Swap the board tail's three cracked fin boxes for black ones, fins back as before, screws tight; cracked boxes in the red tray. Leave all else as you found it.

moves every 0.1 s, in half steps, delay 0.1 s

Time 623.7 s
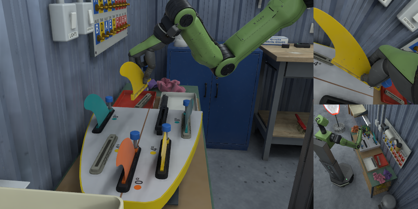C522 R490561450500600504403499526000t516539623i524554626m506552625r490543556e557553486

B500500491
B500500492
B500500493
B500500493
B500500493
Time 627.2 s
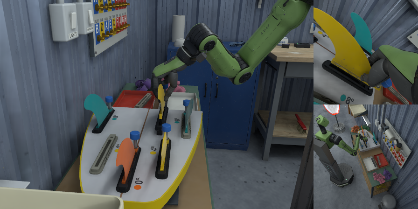C522 R507578459496600506401496510000t516539623i524554626m506552625r490543556e578565503

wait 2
R500500500
R500502502498502502500
R500504502
R500504502
R500506500
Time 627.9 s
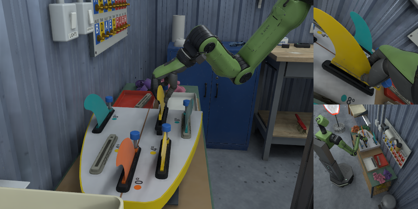C522 R507579459496600505401495511000t516539623i524554626m506552625r490543556e578565504

R500508500
hold
hold
hold
R502502500
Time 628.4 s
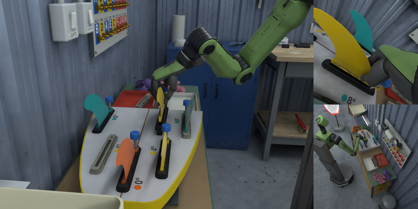C522 R507581460496600505401495511000t516539623i524554626m506552625r490543556e579565504

R502506500498500502500
R502510500
R502512500
R498510500
R496506497
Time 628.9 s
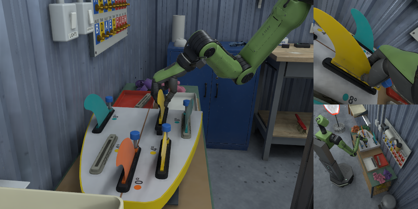C522 R507583460495600504401495511000t516539623i524554626m506552625r490543556e580566505

R498504498
R502502498
R502502498500500500500
R500504498
R500506500500500502500
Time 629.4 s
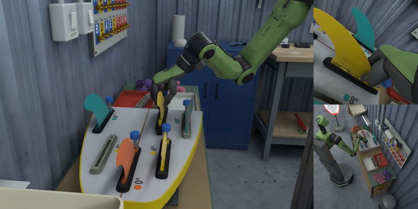C522 R507584459496600504401495511000t516539623i524554626m506552625r490543556e581566505

R502508500498500502500
R502510500
R500512500
R500512500
R500508500
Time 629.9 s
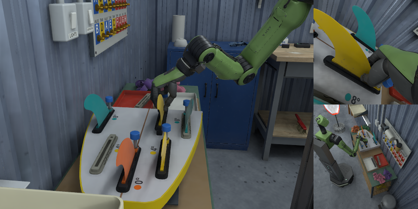C522 R507587460495600503401495511000t516539623i524554626m506552625r490543556e582566506

hold
hold
Rt505535482i494475486m498481488
Rt502513496i498491497m499493497
Rt500499500i500501500m500501500
